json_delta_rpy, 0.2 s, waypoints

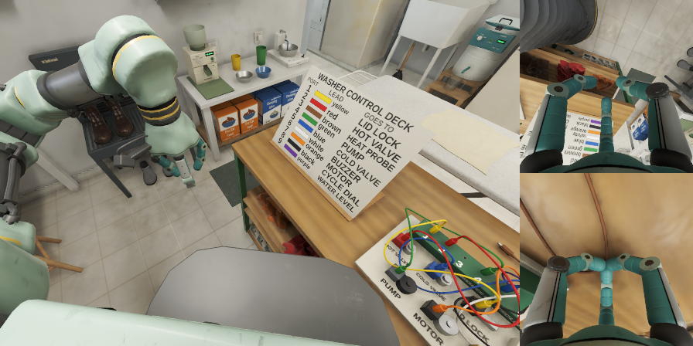R 145 -767 822, 0 0 -100, -49 -87 0, 0, tips 0 -10 133, 7 3 134, -5 3 133. L 370 199 1046, 0 0 -100, 0 100 0, 34, tips 0 25 147, 21 -12 146, -22 -12 146. Base. Camera 99 7 1405, 62 7 -78, 12 -99 0

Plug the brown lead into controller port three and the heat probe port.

{"right": {"position": {"x": -14.5, "y": -4.2, "z": -0.3}, "rotation": {"roll": -0.1, "pitch": 0.1, "yaw": -1.3}, "grip": 0.21, "thumb": {"thumb_x": 0.0, "thumb_y": -13.8, "thumb_z": -0.5}, "index": {"index_x": 14.3, "index_y": 8.6, "index_z": -1.1}, "middle": {"middle_x": -15.4, "middle_y": 8.1, "middle_z": -0.6}}, "left": {"position": {"x": 0.3, "y": 0.0, "z": -0.3}, "rotation": {"roll": -0.1, "pitch": 0.0, "yaw": 0.0}, "index": {"index_x": 0.4, "index_y": -0.1, "index_z": 0.1}, "middle": {"middle_x": -0.3, "middle_y": -0.2, "middle_z": 0.1}}}
